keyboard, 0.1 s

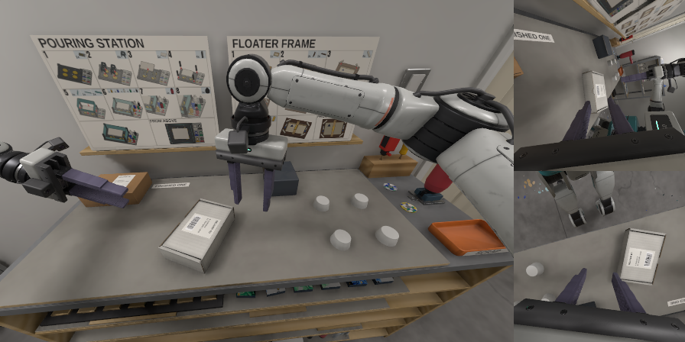R -12 295 291, -1 100 0, -95 -1 32, 60. L -338 299 308, 90 43 -3, 42 -90 -13, 40. Base. Head -12 35. Camera 1289, 0 58 81, 100 0 0

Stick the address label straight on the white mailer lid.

R> d1
